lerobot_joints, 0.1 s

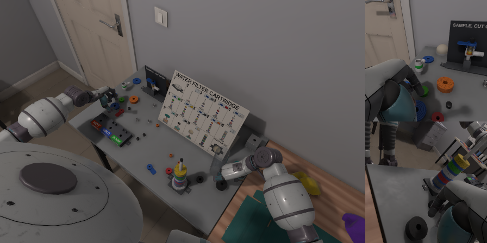R joints 40 55 -29 107 92 -83 -81, 533 -282 59, 9 3 -100, -34 94 0, 38, tips 22 18 143, 22 98 144, 9 54 93. L joints 44 57 -32 90 58 -42 44, 768 416 59, 13 -45 -88, -96 -28 0, 34, tips 23 -21 138, 24 -96 141, 9 -54 93. Torso joints 502. Base. Camera 69 -169 1063, 57 15 -81, 31 -95 4
{"right_j1.pos": 39.7, "right_j2.pos": 54.7, "right_j3.pos": -29.4, "right_j4.pos": 107.1, "right_j5.pos": 92.4, "right_j6.pos": -82.9, "right_j7.pos": -81.5, "right_grip.pos": 32, "right_thumb_x.pos": 22.0, "right_thumb_y.pos": 18.0, "right_thumb_z.pos": 143.1, "right_index_x.pos": 22.4, "right_index_y.pos": 98.0, "right_index_z.pos": 144.1, "right_middle_x.pos": 8.7, "right_middle_y.pos": 54.2, "right_middle_z.pos": 92.7, "left_j1.pos": 44.2, "left_j2.pos": 56.6, "left_j3.pos": -32.1, "left_j4.pos": 90.0, "left_j5.pos": 58.4, "left_j6.pos": -41.5, "left_j7.pos": 43.9, "left_grip.pos": 28, "left_thumb_x.pos": 23.4, "left_thumb_y.pos": -20.8, "left_thumb_z.pos": 138.4, "left_index_x.pos": 23.6, "left_index_y.pos": -95.7, "left_index_z.pos": 140.5, "left_middle_x.pos": 8.8, "left_middle_y.pos": -54.2, "left_middle_z.pos": 93.0, "t1.pos": 501.7, "forward.pos": 0.0, "left.pos": 0.0, "turn_left.pos": 0.0}

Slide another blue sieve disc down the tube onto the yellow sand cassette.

{"right_j1.pos": 39.7, "right_j2.pos": 54.7, "right_j3.pos": -29.4, "right_j4.pos": 107.2, "right_j5.pos": 92.3, "right_j6.pos": -82.8, "right_j7.pos": -81.3, "right_grip.pos": 31, "right_thumb_x.pos": 22.0, "right_thumb_y.pos": 18.0, "right_thumb_z.pos": 143.1, "right_index_x.pos": 22.2, "right_index_y.pos": 98.0, "right_index_z.pos": 144.0, "right_middle_x.pos": 8.7, "right_middle_y.pos": 54.3, "right_middle_z.pos": 92.8, "left_j1.pos": 44.5, "left_j2.pos": 55.3, "left_j3.pos": -31.8, "left_j4.pos": 86.5, "left_j5.pos": 56.3, "left_j6.pos": -40.6, "left_j7.pos": 44.7, "left_grip.pos": 28, "left_thumb_x.pos": 23.3, "left_thumb_y.pos": -20.7, "left_thumb_z.pos": 138.3, "left_index_x.pos": 23.8, "left_index_y.pos": -95.1, "left_index_z.pos": 140.3, "left_middle_x.pos": 8.8, "left_middle_y.pos": -54.2, "left_middle_z.pos": 93.1, "t1.pos": 501.8, "forward.pos": 0.0, "left.pos": 0.2, "turn_left.pos": 0.0}
